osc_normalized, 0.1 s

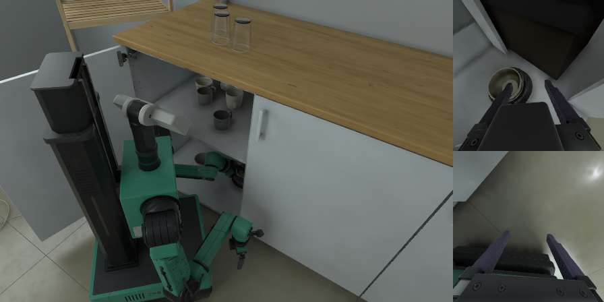R 341 -97 156, -2 3 -100, 0 -100 -3, 80. L 460 261 249, 72 10 -69, 4 -99 -10, 69. Camera 121 -669 1326, 18 71 -68, 98 -21 4

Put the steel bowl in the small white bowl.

[0.000, 0.000, 0.000, 0.000, 0.000, 0.000, -1.00, -0.075, -0.066, 0.024, 0.000, 0.000, 0.000, -0.95]
